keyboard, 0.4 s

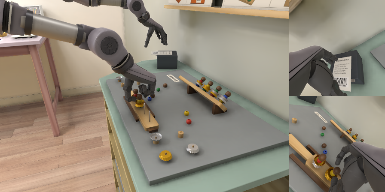R -17 296 568, 0 100 0, 88 0 48, 18, tips 16 23 109, 23 67 110, 5 44 68, -12 41 60, -27 38 55. L 56 221 1071, 0 100 0, -90 0 -44, 96, tips 15 12 123, 26 -105 124, 5 -106 125, -16 -106 122, -40 -102 103. Base. Camera 351, -1 45 90, 100 2 0

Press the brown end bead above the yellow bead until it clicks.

R> a3 r1 w3 x1 thumb 0 1 0 middle 0 -1 4 ring 0 -1 3 little 0 -1 3
